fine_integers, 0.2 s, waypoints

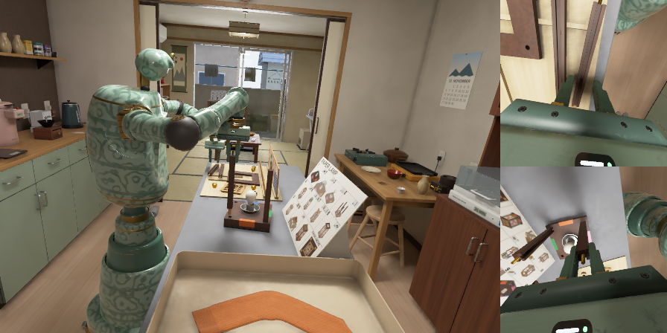R 404 -284 1114, 0 0 -100, -96 29 0, 19. L 390 352 915, -2 -6 -100, -96 29 0, 35. Base. Camera 253 -1278 1405, 20 93 -30, 98 -19 7
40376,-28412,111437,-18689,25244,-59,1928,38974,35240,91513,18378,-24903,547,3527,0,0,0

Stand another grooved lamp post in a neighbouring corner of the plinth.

40466,-28444,111533,-18532,25341,-71,27,38964,35223,91494,18378,-24903,547,3527,-9,-46,2
